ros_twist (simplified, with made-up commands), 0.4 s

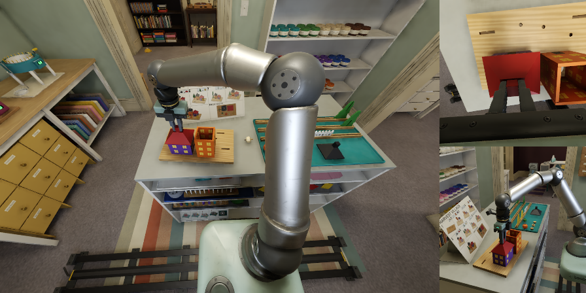R 457 310 158, 3 1 -100, -9 -100 -2, 17. Base. Head -2 51. Camera 8 148 589, 62 -2 -78, -3 -100 0

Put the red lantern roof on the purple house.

twist: {linear: {x: 0.000, y: 0.000, z: -0.003}, angular: {x: 0.00, y: 0.00, z: 0.00}}
gripper: {position: 0.030}
cmd_vel: {linear: {x: 0.000, y: 0.000}, angular: {z: 0.000}}
head: {pan: 0.00, tilt: 0.00}
